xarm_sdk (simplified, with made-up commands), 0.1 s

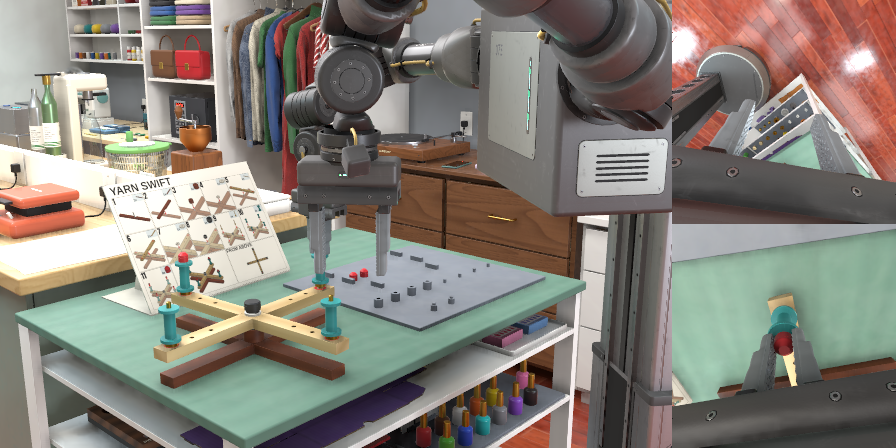R 378 -449 157, 0 0 -100, -70 72 0, 18. L 401 259 336, 0 0 -100, 96 -27 0, 60. Base. Camera 509 1137 600, -10 -97 -24, -99 11 -1
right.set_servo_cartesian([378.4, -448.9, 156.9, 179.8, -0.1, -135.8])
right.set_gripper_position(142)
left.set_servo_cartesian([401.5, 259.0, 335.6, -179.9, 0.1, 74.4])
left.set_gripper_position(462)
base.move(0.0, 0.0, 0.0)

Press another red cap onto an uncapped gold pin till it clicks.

right.set_servo_cartesian([378.5, -448.9, 153.8, 179.8, -0.2, -135.8])
right.set_gripper_position(0)
left.set_servo_cartesian([401.3, 259.1, 335.5, -179.9, 0.2, 74.4])
